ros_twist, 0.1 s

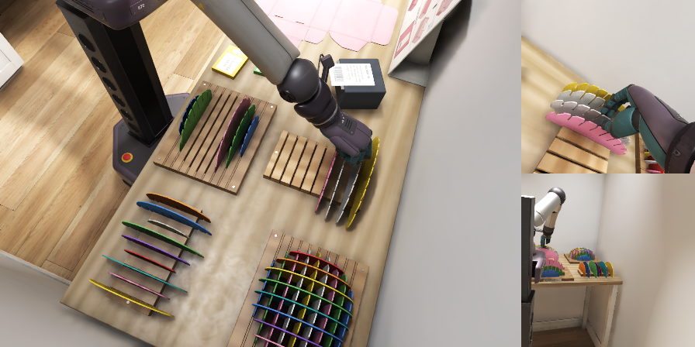R 741 -32 104, 13 3 -99, 97 22 14, 8, tips 15 35 124, 23 59 126, 7 58 125, -10 40 66, -21 39 60. Base. Camera 778 -460 754, -23 38 -90, 82 57 3

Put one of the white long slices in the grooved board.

twist: {linear: {x: 0.000, y: 0.000, z: 0.000}, angular: {x: 0.00, y: 0.00, z: 0.00}}
gripper: {position: 0.003}
thumb: {thumb_x: -0.002, thumb_y: 0.039, thumb_z: 0.000}
index: {index_x: -0.001, index_y: -0.046, index_z: 0.000}
middle: {middle_x: 0.001, middle_y: -0.043, middle_z: 0.000}
ring: {ring_x: 0.000, ring_y: 0.000, ring_z: 0.000}
little: {little_x: 0.000, little_y: 0.000, little_z: 0.000}
cmd_vel: {linear: {x: 0.000, y: 0.000}, angular: {z: 0.00}}
